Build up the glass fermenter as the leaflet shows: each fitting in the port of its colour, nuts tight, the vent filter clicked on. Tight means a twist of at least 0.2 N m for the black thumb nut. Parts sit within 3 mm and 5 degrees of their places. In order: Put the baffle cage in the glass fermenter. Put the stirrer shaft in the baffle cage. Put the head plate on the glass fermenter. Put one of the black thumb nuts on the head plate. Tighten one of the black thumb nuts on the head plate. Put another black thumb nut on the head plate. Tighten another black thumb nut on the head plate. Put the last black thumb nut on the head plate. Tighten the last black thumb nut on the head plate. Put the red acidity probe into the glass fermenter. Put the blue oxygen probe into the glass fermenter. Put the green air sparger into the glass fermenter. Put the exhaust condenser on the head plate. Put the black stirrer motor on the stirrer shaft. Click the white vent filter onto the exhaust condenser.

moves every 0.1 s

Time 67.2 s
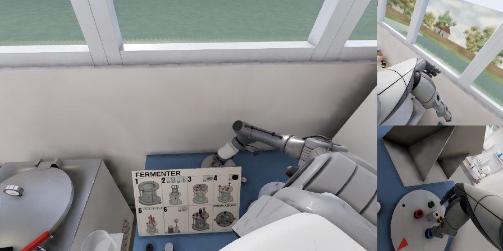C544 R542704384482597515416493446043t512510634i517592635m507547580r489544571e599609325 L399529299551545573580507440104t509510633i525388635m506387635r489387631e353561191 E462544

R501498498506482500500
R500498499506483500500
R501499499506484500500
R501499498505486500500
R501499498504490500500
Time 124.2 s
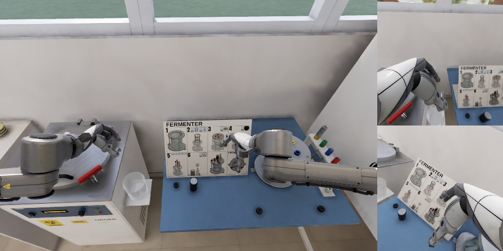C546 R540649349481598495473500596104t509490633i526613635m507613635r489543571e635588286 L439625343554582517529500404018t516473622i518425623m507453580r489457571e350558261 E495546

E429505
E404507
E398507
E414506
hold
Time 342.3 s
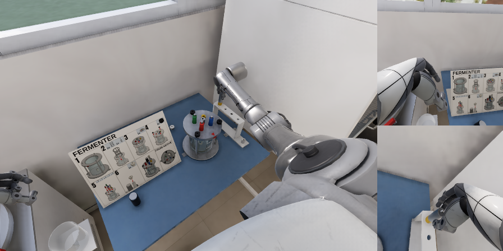C549 R548661450500600499490501600034t515526634i526576635m507576635r489543571e568611339 L391624300540582541571500430018t516473622i518425623m507453580r489457571e352557185 E466548

Rt501504500i500496500m500495500
Rt501503500i500496500m500495500
Rt500503500i500496500m500495500
Rt500503500i500496500m500495500
Rt500503500i500496500m500495500
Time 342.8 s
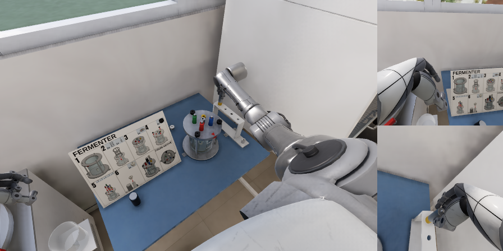C549 R548661451500600499490501600021t515531634i526569635m507567635r489543571e567611339 L391624300540582541571500430018t516473622i518425623m507453580r489457571e352557185 E466548

Rt500499500i500496500m500495500
Ri500496500m500501500
Ri500496500m500501499
R500499498i500496500
Rt500505499i499499499m500497499
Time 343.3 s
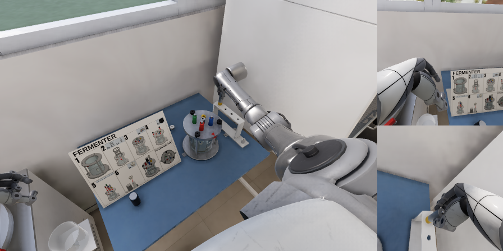C549 R548661451500600499490501600020t515530634i526564635m507567635r489543571e567611339 L391624300540582541571500430018t516473622i518425623m507453580r489457571e353557185 E466548

Rt501513497i499496498m500493498r500500497
Rt501515496i499496498m500492498
Rt501516496i499493498m499492497r500500497
Rt501518495i498492497m499490496r500500497
R500497498t501519494i498491497m499489495r500500497
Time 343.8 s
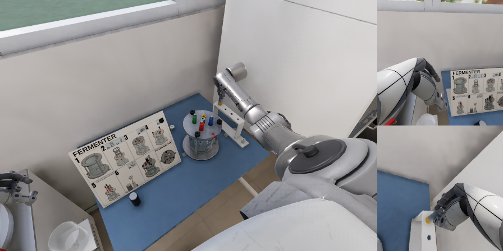C549 R548661451500600499490501600015t516533634i525564635m506566635r489544567e567611339 L391624300540582541571500430018t516473622i518425623m507453580r489457571e352557185 E466548

R500496498t501519494m500488495r500500497
R501493498t501519494r500501497
R501488499t501519494r500501497
R500482498t501519494r500501497
R499475497t501519494r500501497
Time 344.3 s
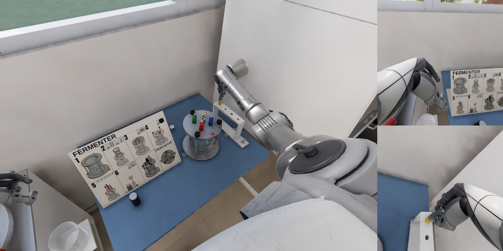C549 R548656450500600500490500600015t516533634i525563635m507565635r489545562e569610339 L391624300540582541571500430018t516473622i518425623m507453580r489457571e352557185 E466548

R496468492500498500500t501522493i498490497m499487495
R490460485500494500500t502525491i498489496m499486494r500501499
R484458476500490500500t502528489i498487495m499485492r500501499
R479462467500486500500t502528489e519500492
R474468460499483500500t502528489
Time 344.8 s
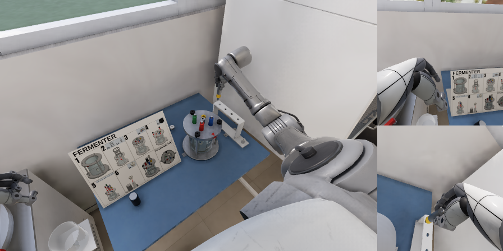C549 R540638440501600501475499597014t516533634i526563635m507565635r489546560e576610336 L391624300540582541571500430018t516473622i518425623m507453580r489457571e353557185 E466548

R471474455499482500500t501527490
R469479454499481501500t501527490m499484493
R468484453498480501500t501527490
R470492455498481501500t501527490i497488496
R473503459499483501500t501527490
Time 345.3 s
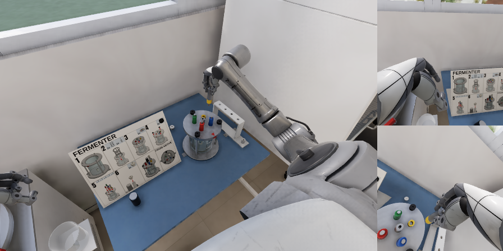C548 R525630417501600501446500584014t516533634i526563635m506565635r489546560e584614330 L391624300540582541571500430018t516473622i518425623m507453580r489457571e353557185 E466548

R480513469499487500500t501527489
R489518482t501527490
R496515493t501527490m500484492
R500508498499499501500t501527490i498488495
Rt501527490
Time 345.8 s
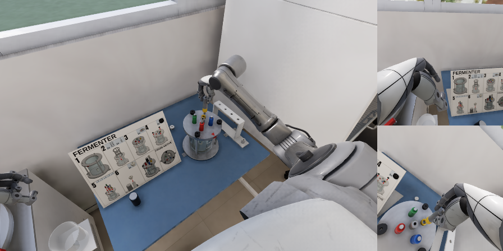C549 R520637411500600500438500579014t516533634i526563635m506565635r489546560e584617325 L391624300540582541571500430018t516473622i518425623m507453580r489457571e353557185 E466548

Rt500527490
Rt500527490
Rt500527490
Rt500527490
R499502498t500527490
R498508497502500501500t500527490
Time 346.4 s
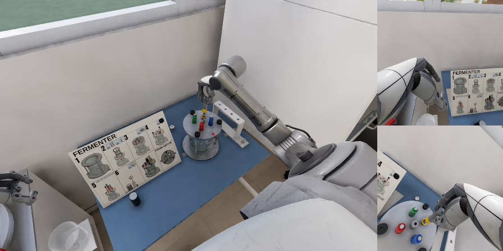C549 R520638411500600500438500579014t516533634i526562635m506565635r489546560e584617325 L391624300540582541572500430018t516473622i518425623m507453580r489457571e352557185 E466548

R498512497t500527490
R499511498t500527490i497489496
R501507499t500527490
R501503499501500500500t500527490
Rt500527490
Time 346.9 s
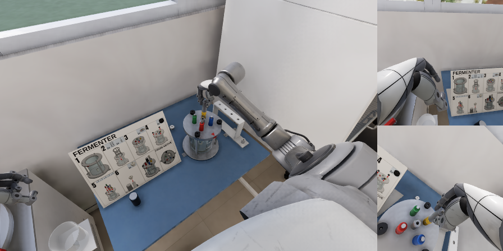C549 R520642411499600502438498579014t516533634i526563635m506565635r489546560e584620323 L391624300540582541572500430018t516473622i518425623m507453580r489457571e352557185 E466548

R500499498t499527490
Rt499527490
R500501499t499527490
R500505499t499527490
R500508499t499527490m500483491
R501509499t499527490
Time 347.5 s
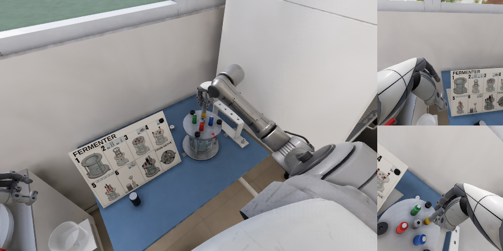C548 R520645411500600502438498579014t516533634i526563635m507565635r489546560e584621322 L391624300540582541571500430018t516473622i518425623m507453580r489457571e352557185 E466548

R501506499t499527490
Rt499527490
Rt499527490
Rt499527490
R500500499t499527490
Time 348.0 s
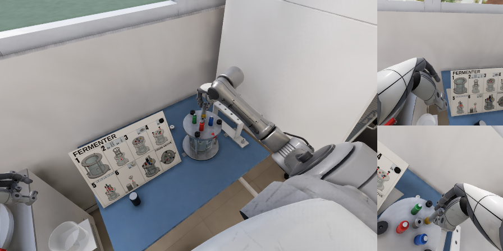C548 R520646411499600502438498579015t516533634i526562635m508565635r489546560e584621321 L391624300540582541572500430018t516473622i518425623m507453580r489457571e352557186 E466548

Rt499527490
Rt499527490i498490496
Rt499514496i499495498m498491496
Rt500499500i499500500m500499500
Ri500501500m500501500
hold
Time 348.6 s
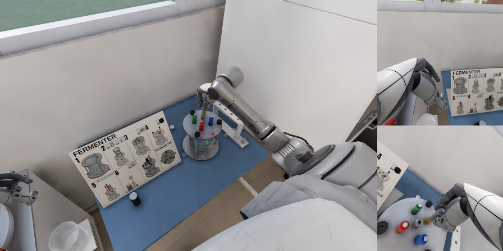C548 R520646411499600502438498579018t515530634i526564635m508567636r489546560e584621321 L391624300540582541572500430018t516473622i518425623m507453580r489457571e352557186 E466548

R501500499t500501500i500501500m500501500
Rt500500499i500501500m500501500
Rt499496500i500506500m501505500r500500501
Rt499494500i500511500m500508500r500498505
Ri499509500m499507499r500499506
Rt500499500i499505500m498503499r500499506
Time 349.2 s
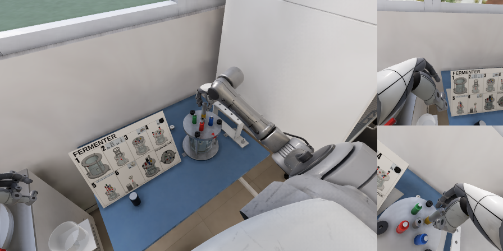C548 R520647411499600502438498579030t515526634i526572635m508573636r489545563e584621321 L391624300540582541571500430018t516473622i518425623m507453580r489457571e352557185 E466548

R500493499t500502500m499500500r500499506
R500481499i500499500r500499505
R500466498
R498454496
R491458487503497500500
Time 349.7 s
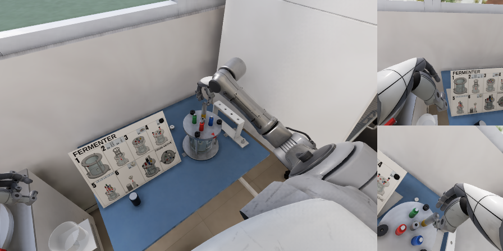C548 R519638410499600502438498579030t515527634i525574635m507574635r489544571e585618325 L391624300540582541571500430018t516473622i518425623m507453580r489457571e352557185 E466548

R477473472507493502500
R467492459510490503500t499496500i500504500m500504500
R464504454510489504500t499493500i500508500m500507500
R464511454509488504500t498491500i500510500m500509500
R464516455509488505500t499493500e491526469
